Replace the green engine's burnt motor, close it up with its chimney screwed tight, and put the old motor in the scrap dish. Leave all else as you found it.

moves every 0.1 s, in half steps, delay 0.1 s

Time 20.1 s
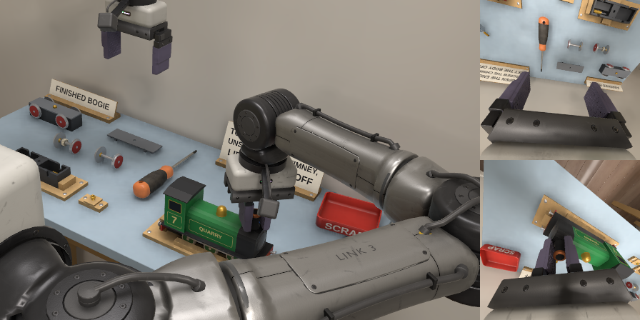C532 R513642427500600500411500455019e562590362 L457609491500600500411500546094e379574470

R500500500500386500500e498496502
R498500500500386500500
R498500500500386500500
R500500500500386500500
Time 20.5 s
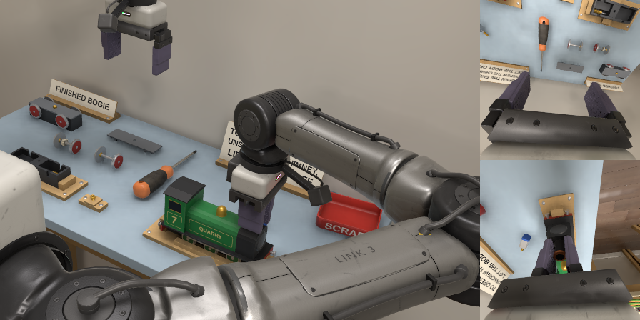C532 R513642427500600500475500403019e562590362 L457609491500600500411500546094e379575470

R500500502500386500500e498498504
R500500502500386500500
R500500500500386500500
R500500500500388500500e500498500
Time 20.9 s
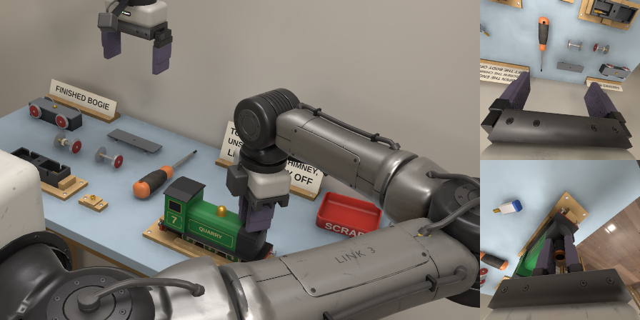C532 R513642427500600500557500418019e562591362 L457609491500600500411500546094e379575470

R500500500500386500500
R500500500500386500500
R500500500500386500500
R500500500500386500500e500498500
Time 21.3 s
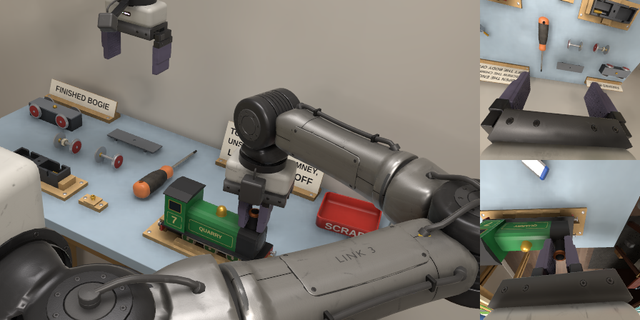C532 R513642427500600500599500489019e562591362 L457609491500600500411500546094e379575470

R500500500500394500500
R500500500500434500500
hold
hold
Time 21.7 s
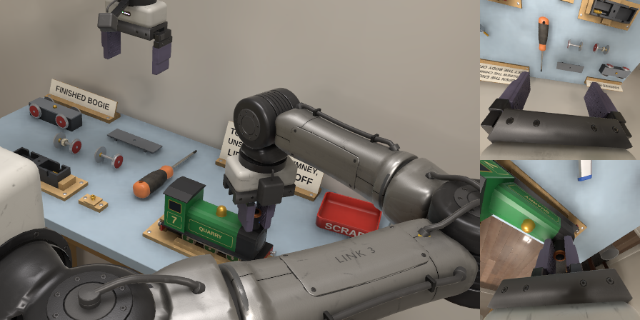C532 R513642427500600500592500538019e562591362 L457609491500600500411500546094e379575470

R500500500500500500500
R500500500500500500510
R500500500500500500509
hold
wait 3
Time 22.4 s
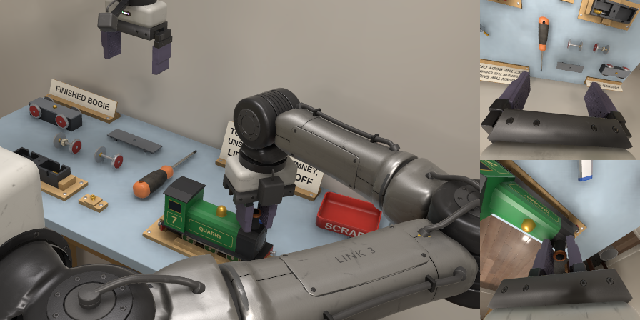C532 R513642427500600500592500539028e562591362 L457609491500600500411500546094e379575470

R500500500500508500500
R500500500500546500500
R500500500500590500500e500498500
R500500500500610500500
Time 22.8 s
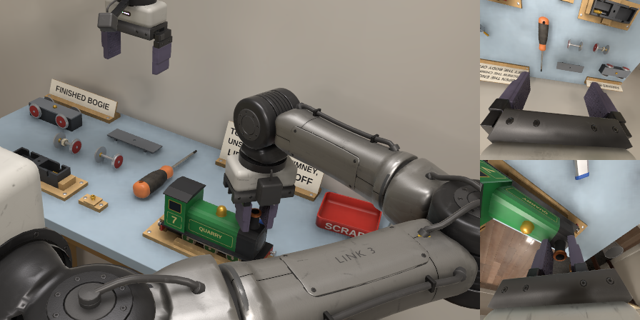C532 R513642427500600500599500516028e562591362 L457609491500600500411500546094e379575470

R500500500500612500500e500496500
R500500500500612500500
R500500500500614500500
R500502500500614500500e498496502
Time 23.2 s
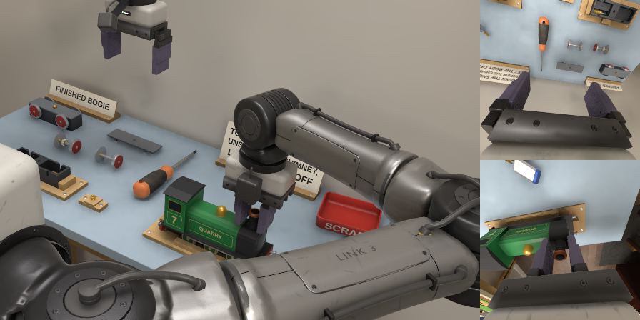C532 R513642427500600500577500436028e562591362 L457609491500600500411500546094e379574470

R500500500500614500500
R500498498500612500500
R500498500500614500500
R500502500498614500500e500498502
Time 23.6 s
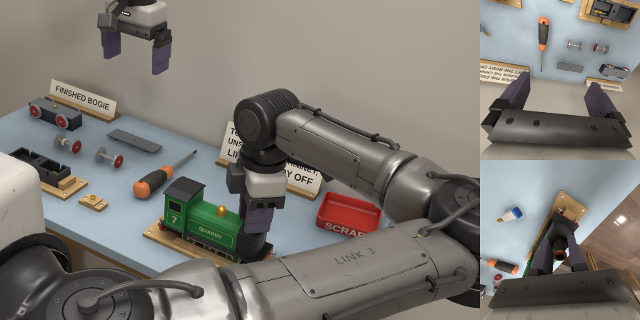C532 R513642427500600501503501400028e562591362 L457609491500600500411500546094e379575470

R500500500498614500500
R500500500500612500500e500496500
R500502500500612500500
R500500500500612500500
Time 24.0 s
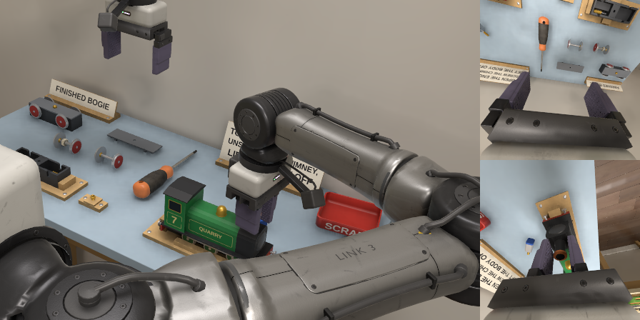C532 R513642427500600500426500432028e562590362 L457609491500600500411500546094e379575470

R500500500500614500500e500498500
R500500500500614500500
R500500500500614500500e498494502
R500500500500614500500
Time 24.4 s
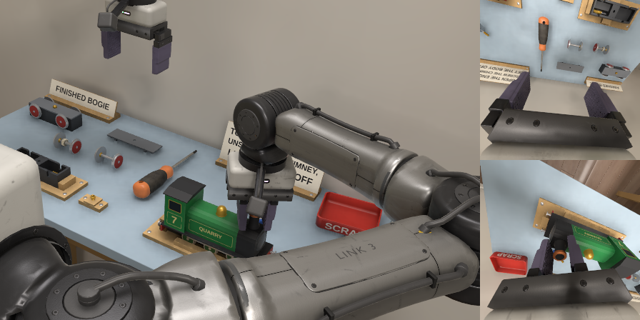C532 R513642427500600500401500511028e562590362 L457609491500600500411500546094e379575470

R500498500500612500500
R500498500500614500500e500494500
R500500500500614500500
R500500500500612500500
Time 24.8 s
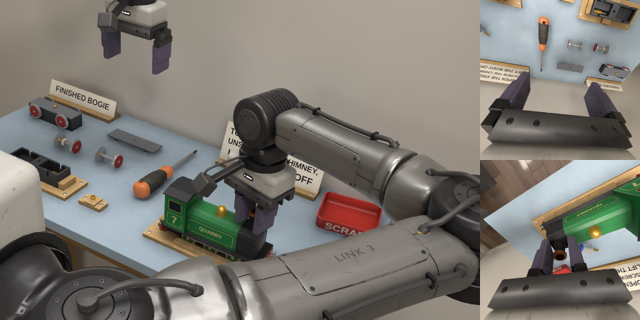C532 R513642427500600500443500582028e562589363 L457608491500600500411500546094e379575470

R500502500500612500500
R500500500500614500500e500496500
R500500500500606500500
R500500500500566500500
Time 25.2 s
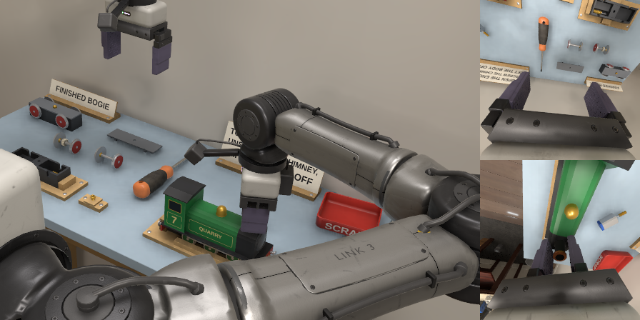C532 R513642427500600500524500597028e562589363 L457609491500600500411500546094e379575470

R500500500500524500500
hold
hold
R500500500500500500473
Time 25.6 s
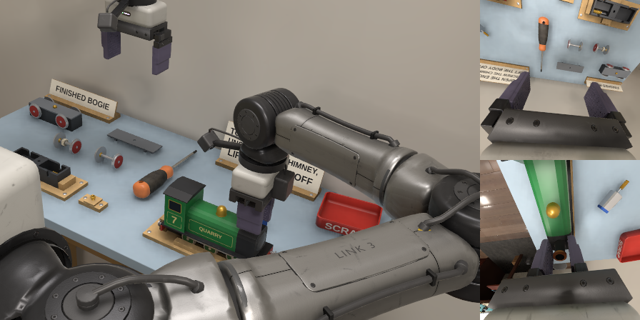C532 R513642427500600500542500591028e562589363 L457609491500600500411500546094e379575470

hold
hold
hold
hold
hold
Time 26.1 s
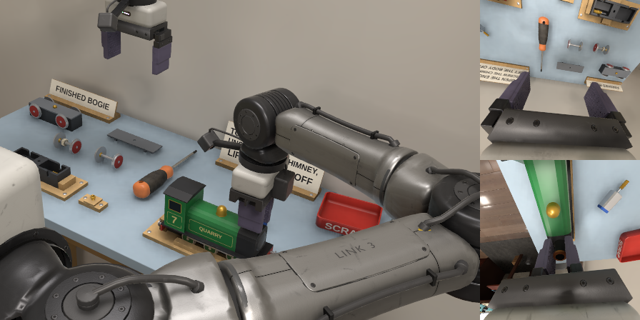C532 R513642427500600500543500590019e562589363 L457609491500600500411500546094e379575470

R500500500500492500500
R500500500500452500500
R500500500500410500500e500500500
R500500500500390500500
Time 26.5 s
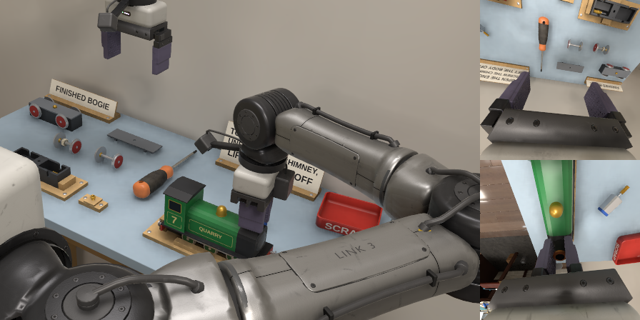C532 R513642427500600500519500598019e562589362 L457609491500600500411500546094e379575470

R500500500500386500500
R500500500500386500500e500500500
R500500500500386500500
R500500500500388500500
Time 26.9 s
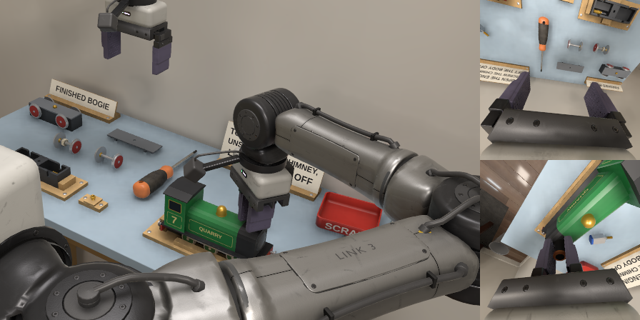C532 R513642427500600500439500579019e562590362 L457609491500600500411500546094e379574470

R500500500500388500500e498498502
R500500500500386500500
R500500500500386500500
R500500500500388500500e500498500
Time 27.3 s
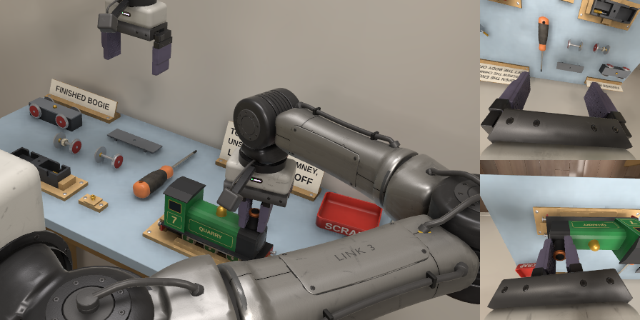C532 R513642427500600500400500506019e562590362 L457609491500600500411500546094e379575470

R500500500500388500500
R500500500500386500500
R500500500500386500500
R500500500500386500500e500498500
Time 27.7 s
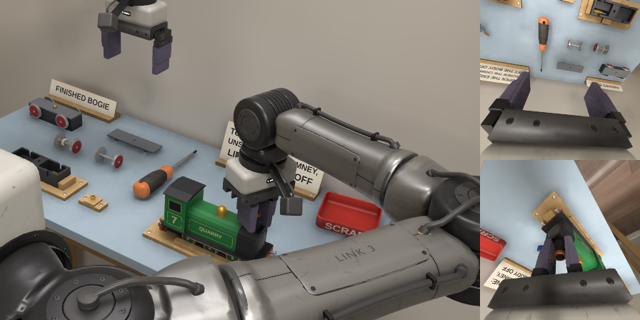C532 R513642427500600500430500429019e562591362 L457609491500600500411500546094e379575470

R500500500500386500500
R500500500500386500500
R500500500500386500500e500498500
R500500500500386500500
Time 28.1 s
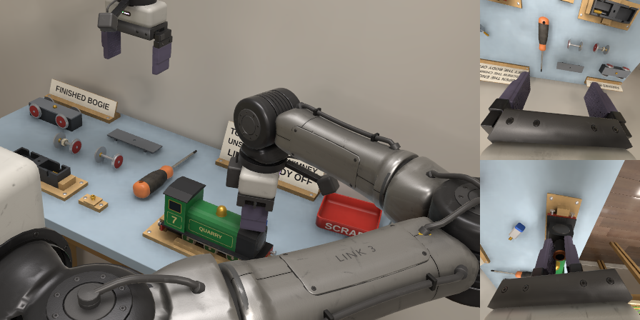C532 R513642427500600500508500400019e562590362 L457609491500600500411500546094e379575470

R500500500500388500500
R500500500500388500500
R500500500500386500500e500498500
R500500500500386500500
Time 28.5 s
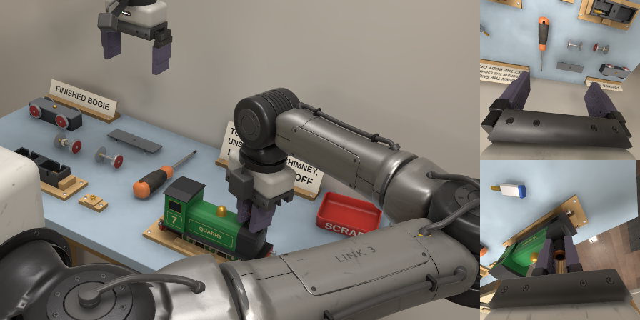C532 R513642427500600500580500440019e562591362 L457609491500600500411500546094e379575470

R500500500500388500500
R500500500500388500500e500502500
R500500500500394500500
R500500500500434500500
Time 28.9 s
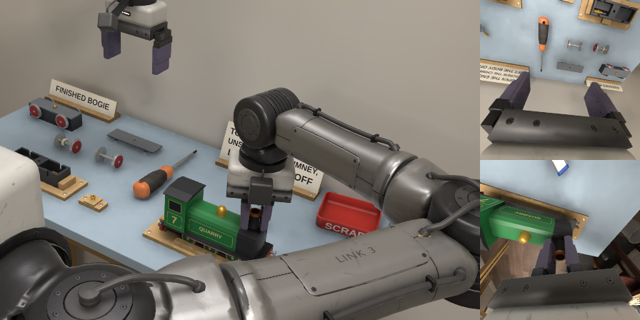C532 R513642427500600500598500520019e562591362 L457609491500600500411500546094e379575470

R500500500500476500500
hold
hold
R500500500500500500510
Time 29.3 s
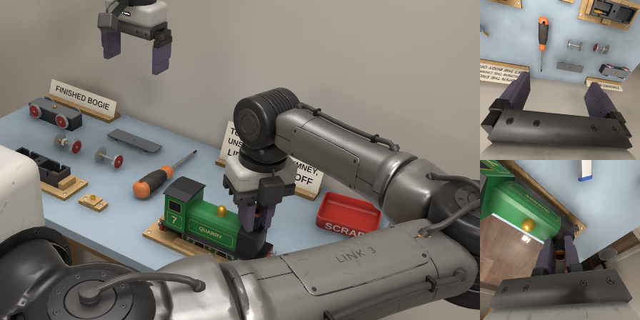C532 R513642427500600500592500539019e562591362 L457609491500600500411500546094e379575470

R500500500500500500509
hold
hold
hold
hold
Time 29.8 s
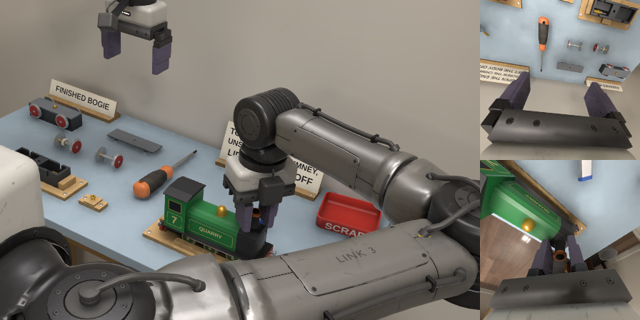C532 R513642427500600500592500539028e562591362 L457609491500600500411500546094e379575470

R500500500500508500500
R500500500500548500500e500496500
R500500500500590500500
R500500500500610500500
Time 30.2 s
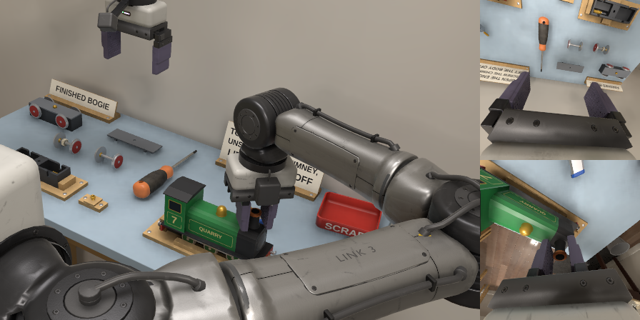C532 R513642427500600500600500505028e562591362 L457609491500600500411500546094e379574470

R500500500500614500500e498496502
R500500500500614500500
R500498500500614500500
R500498500500614500500e500494500
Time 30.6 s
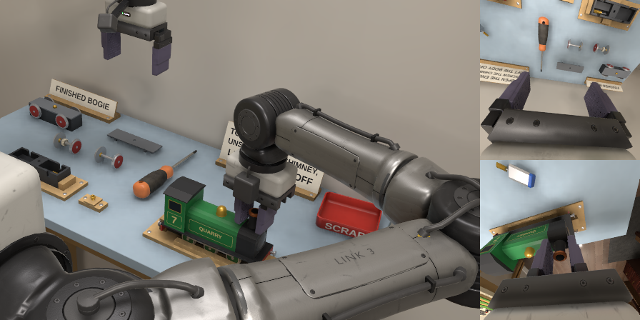C532 R513642427500600500570500428028e562591362 L457609491500600500411500546094e379575470

R500502500500614500500
R500502500500612500500
R500502500500614500500
R500500500500614500500e500496500
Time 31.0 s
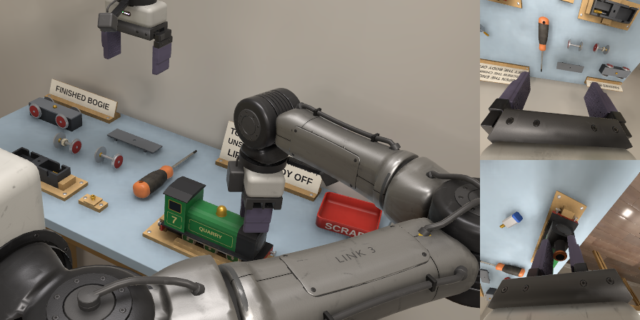C532 R513642427500600500491500400028e562591362 L457609491500600500411500546094e379575470

R500498500500614500500
R500498500500612500500
R500502500500612500500e500498500
R500500500500614500500
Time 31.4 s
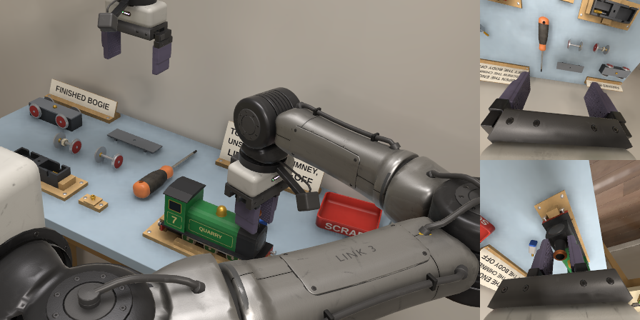C532 R513642427500600500419500441028e562590362 L457609491500600500411500546094e379575470

R500500500500614500500
R500500500500614502500e500498500
R500500500500614502500
R500500500500614500500
